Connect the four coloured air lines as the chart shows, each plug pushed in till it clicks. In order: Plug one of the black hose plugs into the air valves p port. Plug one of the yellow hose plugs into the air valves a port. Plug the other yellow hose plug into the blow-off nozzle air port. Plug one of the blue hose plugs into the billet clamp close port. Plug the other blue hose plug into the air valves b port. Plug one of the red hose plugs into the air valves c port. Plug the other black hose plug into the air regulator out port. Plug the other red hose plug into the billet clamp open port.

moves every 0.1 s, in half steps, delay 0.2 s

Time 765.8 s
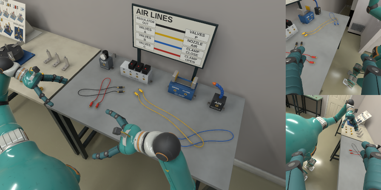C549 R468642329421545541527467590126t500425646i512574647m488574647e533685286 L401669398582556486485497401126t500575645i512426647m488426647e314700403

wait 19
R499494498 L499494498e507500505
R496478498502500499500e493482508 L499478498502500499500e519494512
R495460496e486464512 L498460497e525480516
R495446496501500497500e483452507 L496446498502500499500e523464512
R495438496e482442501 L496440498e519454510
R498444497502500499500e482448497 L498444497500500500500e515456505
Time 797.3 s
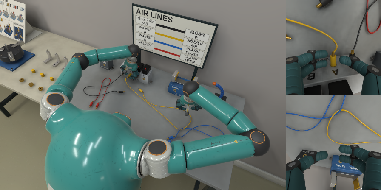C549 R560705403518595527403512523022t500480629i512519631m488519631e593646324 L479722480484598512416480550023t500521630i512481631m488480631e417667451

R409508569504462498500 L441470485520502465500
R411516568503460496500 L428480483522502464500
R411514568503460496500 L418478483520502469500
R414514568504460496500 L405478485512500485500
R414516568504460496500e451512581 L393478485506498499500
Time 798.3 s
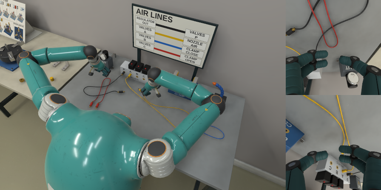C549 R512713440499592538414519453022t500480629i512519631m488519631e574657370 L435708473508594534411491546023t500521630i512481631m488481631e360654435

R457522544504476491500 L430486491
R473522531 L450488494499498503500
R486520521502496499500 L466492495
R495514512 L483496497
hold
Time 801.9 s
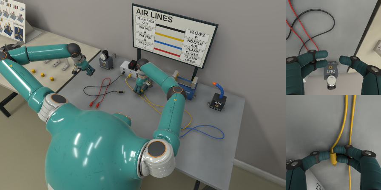C549 R501736456500600500429500430007t500485629i512508631m488513630e540669392 L415705470503594533411487544023t500521630i512481631m488481631e347641418

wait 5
R500490500t500507496i500494496m500494497
R500480500t500513493i500489494m500490495
R500470500t500518489i500485491m500485492e503476501
R503466496
R512462483502502499500t500517489
R523464466504506500500
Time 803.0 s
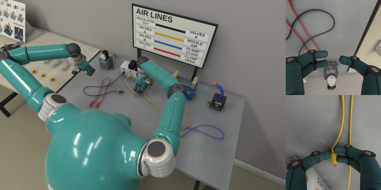C549 R501732456500600500429500430006t500487629i512507631m488512630e540666393 L415705470503594533411487544023t500521630i512481631m488481631e347641418

R542468454514514502500i500484490
R558474446521524503500
R567478441526528503500
R571482441526530503500
R575486444526532503500
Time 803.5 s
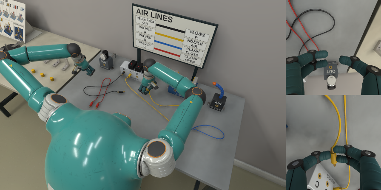C549 R512723445500599513420508440005t500487629i512507631m488512630e558661384 L415705470503594533411487544023t500521630i512481631m488481631e347641418

R579488444521532503500e579488413
R586490443517534503500e567486412
R589490446513536503500e559488412
R592494447506536504500e547490416
R594496450502536504500e539488417
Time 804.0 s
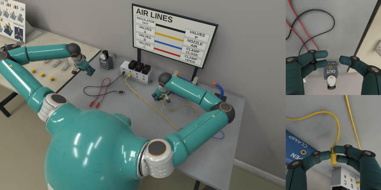C549 R533719431506594533406516470005t500487629i512507631m488512630e581658361 L415705470503594533411487544023t500521630i512481631m488481631e347641418

R595498454500536504500
R598502455499536503500
R600504458496536500500
R600504463491538500500
R598508468487538500500
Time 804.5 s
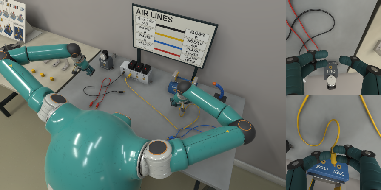C549 R559718417514594532401514503005t500487629i512507631m488512630e591655339 L415705470503594533411487544023t500521630i512481631m488481631e347641418

R597510471483538497500
R597514475478540496500
R596516478475540495500e497498517
R588518484477536494500
R579516491479530495500
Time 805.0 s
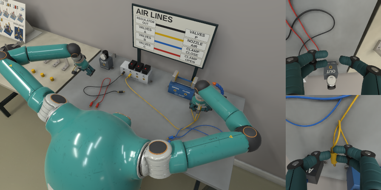C549 R586721409524597510408519536005t500487629i512507631m488512630e593654331 L415705470503594533411487544023t500521630i512481631m488481631e347641418

R563516497482524496500
R552518501487518497500
R537516506492510497500
R522514509
R510508506
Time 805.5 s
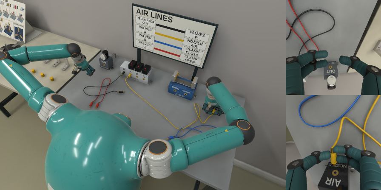C549 R604726406526596488420528552005t500487629i512507631m488512630e591657339 L415705470503594533411487544023t500521630i512481631m488481631e347641418

hold
hold
R500500500
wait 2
R505502513500496500500
R508504525500492500500
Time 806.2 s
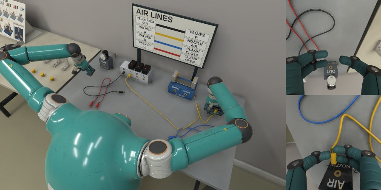C549 R606727407527595487420529552005t500487629i512507631m488512630e591658341 L415705470503594533411487544023t500521630i512481631m488481631e347641418

R509504527
R508500521
R507498514
R506498512
R506500512
